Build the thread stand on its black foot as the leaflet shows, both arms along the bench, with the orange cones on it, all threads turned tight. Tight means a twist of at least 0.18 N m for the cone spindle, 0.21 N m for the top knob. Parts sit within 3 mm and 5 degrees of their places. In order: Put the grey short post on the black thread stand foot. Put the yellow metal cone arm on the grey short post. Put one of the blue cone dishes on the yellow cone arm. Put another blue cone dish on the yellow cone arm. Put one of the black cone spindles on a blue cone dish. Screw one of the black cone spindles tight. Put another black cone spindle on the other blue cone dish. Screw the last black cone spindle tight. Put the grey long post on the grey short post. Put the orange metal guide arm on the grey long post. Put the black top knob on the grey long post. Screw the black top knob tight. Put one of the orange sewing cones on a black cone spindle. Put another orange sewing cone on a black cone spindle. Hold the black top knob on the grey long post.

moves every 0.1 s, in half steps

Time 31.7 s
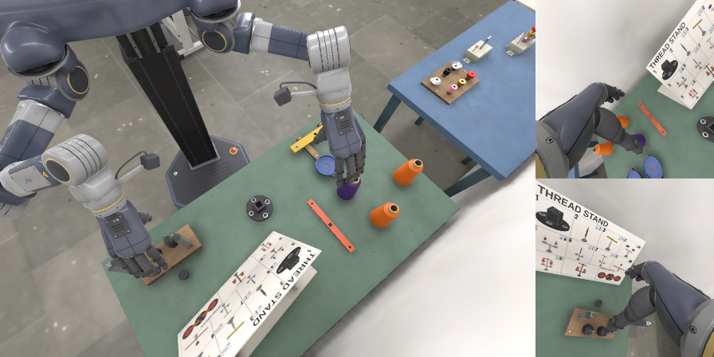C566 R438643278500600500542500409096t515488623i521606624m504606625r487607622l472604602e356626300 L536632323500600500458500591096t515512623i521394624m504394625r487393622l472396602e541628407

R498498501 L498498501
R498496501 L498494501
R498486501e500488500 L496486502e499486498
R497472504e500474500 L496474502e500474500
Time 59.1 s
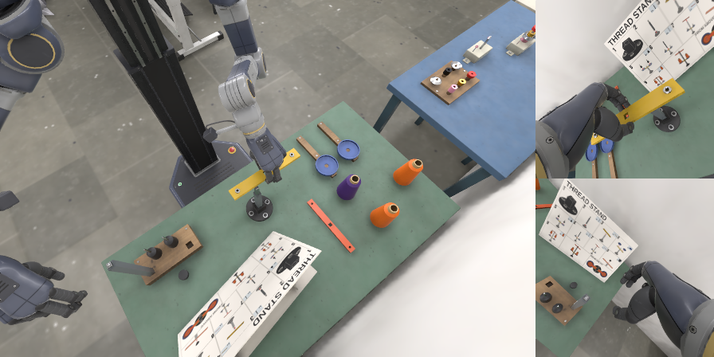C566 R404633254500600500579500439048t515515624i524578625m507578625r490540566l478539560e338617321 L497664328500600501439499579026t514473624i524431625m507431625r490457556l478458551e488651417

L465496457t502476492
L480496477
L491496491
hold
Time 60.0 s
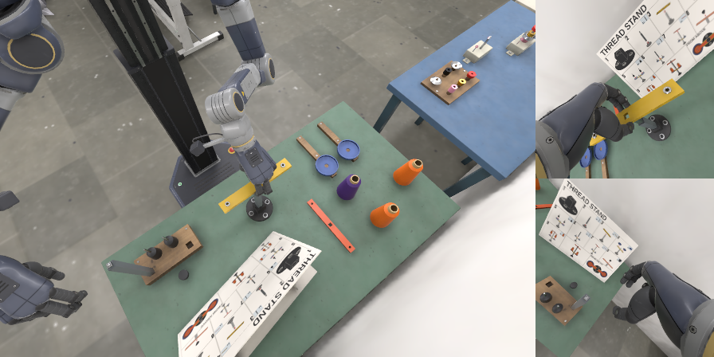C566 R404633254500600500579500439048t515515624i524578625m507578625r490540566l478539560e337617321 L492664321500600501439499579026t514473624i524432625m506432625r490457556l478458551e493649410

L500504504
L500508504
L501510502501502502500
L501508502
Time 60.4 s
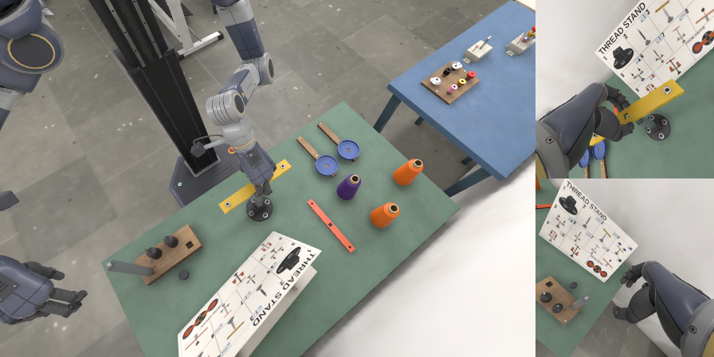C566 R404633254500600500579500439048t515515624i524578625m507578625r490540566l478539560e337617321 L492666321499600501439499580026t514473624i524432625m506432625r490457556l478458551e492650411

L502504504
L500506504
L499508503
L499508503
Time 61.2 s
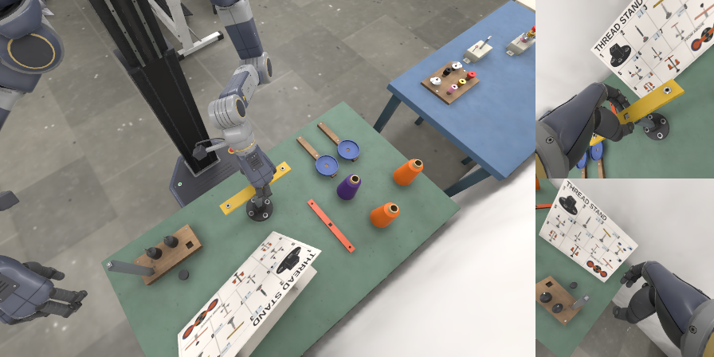C566 R404633254500600500579500439048t515515624i524578625m507578625r490540566l478539560e337617321 L492669321499600501440498580026t514473624i524432625m506432625r490457556l478458551e490650412

hold
L499502503
L499508503
L499518503
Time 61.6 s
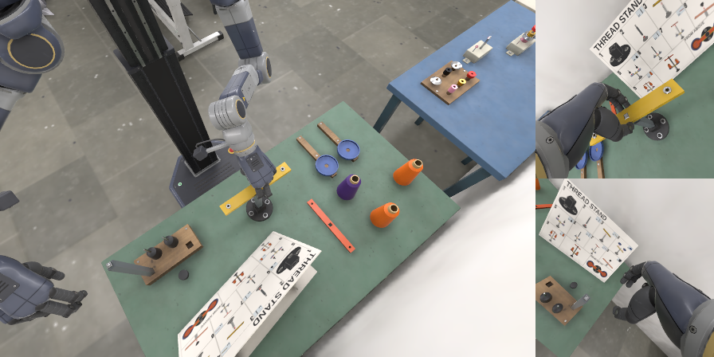C566 R404633254500600500579500439048t515515624i524578625m507578625r490540566l478539560e337617321 L492670321499600501440498580026t514473624i524432625m506432625r490457556l478458551e490651413

L502528504
L502530504
L499528503500500500500
L499520503
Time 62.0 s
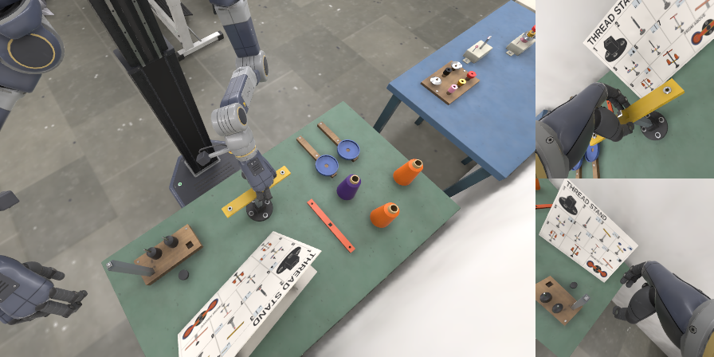C566 R404633254500600500579500439048t515515624i524578625m507578625r490540566l478539560e337617321 L492677321499600501440498580026t514473624i524432625m506432625r490457556l478458551e487651416

L501512502
L501504502
L500500504
hold
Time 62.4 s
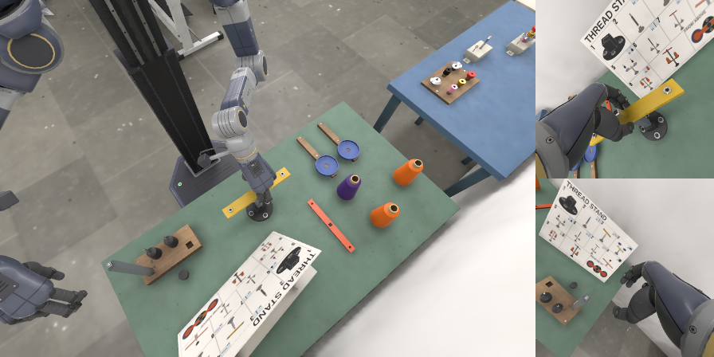C566 R404633254500600500579500439048t515515624i524578625m507578625r490540566l478539560e337617321 L492679321499600501440498580026t514473624i524432625m506432625r490457556l478458551e487652416

hold
L499502503t502482495i499509498m500509497
Lt500494498i500503499m500503499
Lt500501500i500499500m500499500
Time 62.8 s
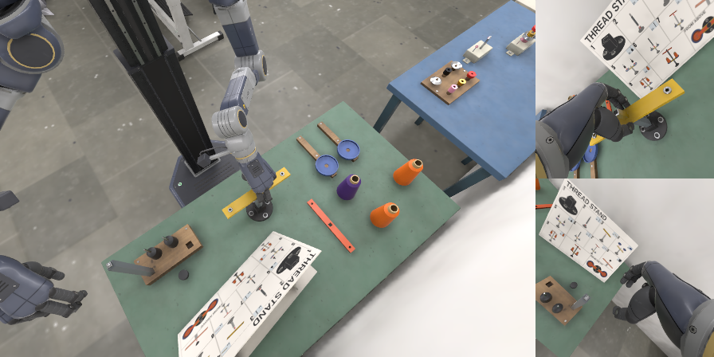C566 R404633254500600500579500439048t515515624i524578625m507578625r490540566l478539560e338617321 L492679321499600501440499580028t514474624i524431625m506431625r490457556l478458551e487652416

Lt500502500i500498500m500498500
Lt500503500i500497500m500497500
Lt500504500i500496500m500496500
Lt500511500i500489500m500490500r500502503l500502504
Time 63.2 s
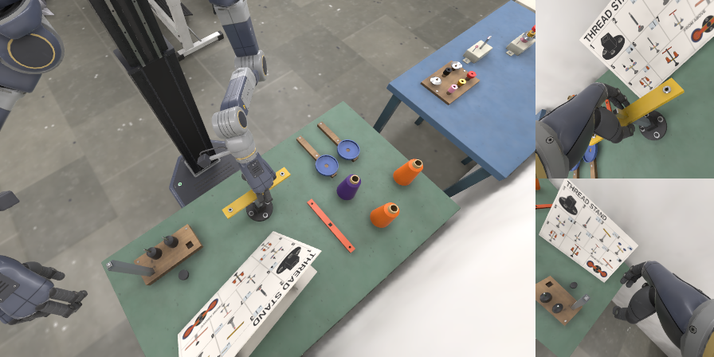C566 R404633254500600500579500439048t515515624i524578625m507578625r490540566l478539560e338617321 L492679321499600501440498580036t514478624i524427625m506427625r490457556l478458551e487652416

Lt501510500i500492500m500492500l500501503
Lr500502507l501502506
Lr500500504l501501504
Lr500500503l500500503
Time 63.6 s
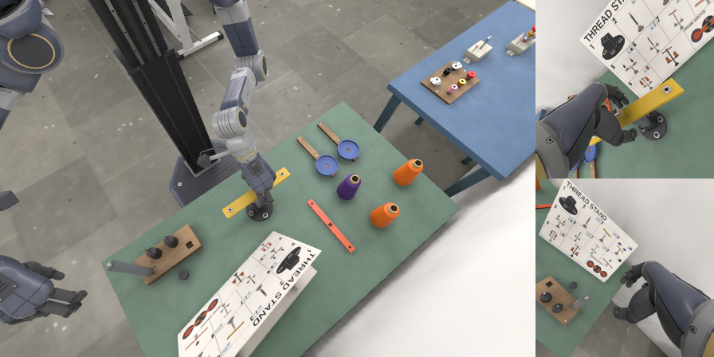C566 R404633254500600500579500439048t515515624i524578625m507578625r490540566l478539560e338617321 L491679321499600501440498580052t515487624i524420625m506420625r490459563l479461557e487652417

L501498502r500500502l500500502
Lr500500502
Lr500500502
L500494504l501500501
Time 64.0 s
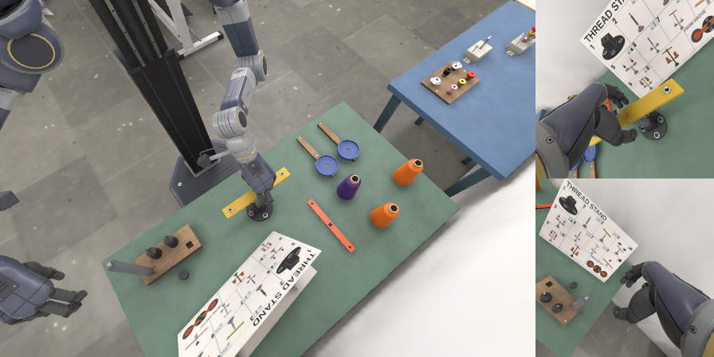C566 R404633254500600500579500439048t515515624i524578625m507578625r490540566l478539560e338617321 L492679321499600501440498580052t515487624i524420625m506420625r490459565l478461559e487652416

L500482504r500501501
L501468502t500504500i500496500m500496500r500501501
L501454502t500512500i500487500m500487500
L506444506500498500500t500520500i500480500m500480500
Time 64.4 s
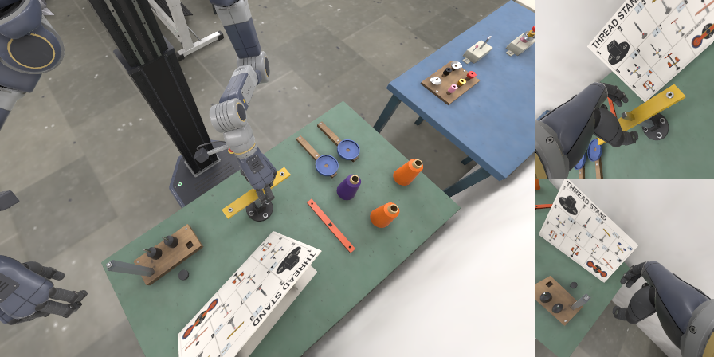C566 R404633254500600500579500439048t515515624i524578625m507578625r490540566l478539560e338617321 L492671321499600501439498580068t515495624i524411625m506411625r490460566l479461559e489651414

L524442519500494500500t500519499i500484500m500480500
L542446531500490500500t500512499e520494496
L551464538500488500500i500496500
L553488542500488500500i500497500m500499500
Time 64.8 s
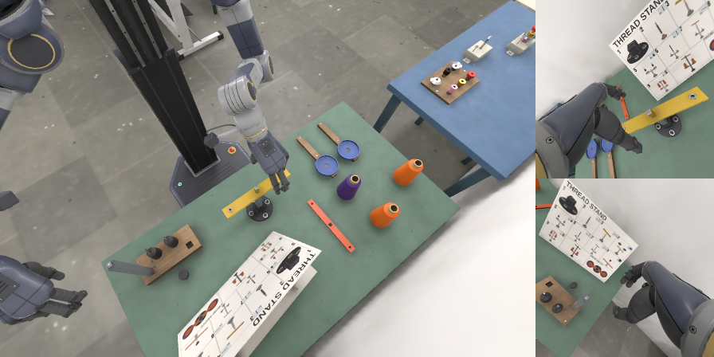C566 R404633254500600500579500439048t515515624i524578625m507578625r490540566l478539560e337617321 L501662328499600501433499575096t515511623i524397625m506395625r490460566l479461559e492650414

L556516547500486500500
L556538552500486500500
L560550559501484497500
L566554562499484498500
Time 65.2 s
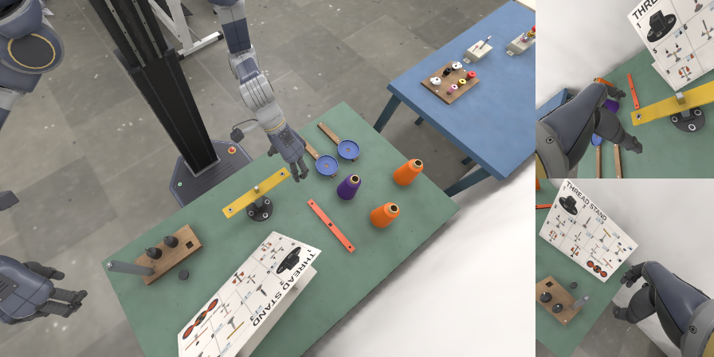C566 R404633254500600500579500439048t515515624i524578625m507578625r490540566l478539560e337617321 L514670339499600501425499566096t515511623i524398625m506395625r490460566l479461559e480653424

L568556565499484498500i500498499
L568558565499482498500
L567558564500482500500
L569558563499482498500
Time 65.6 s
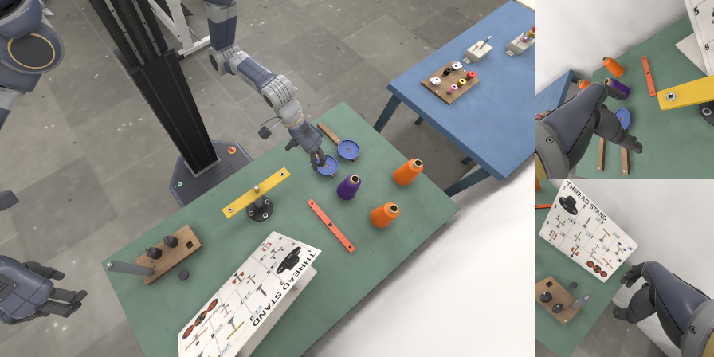C566 R404633254500600500579500439048t515515624i524578625m507578625r490540566l478539560e338617321 L530683353499600500417499556096t515511623i524400626m506395625r490460566l479461559e465653429

L569558563499482498500
L567556564499482498500
L560548559499484498500
L553544546499488498500
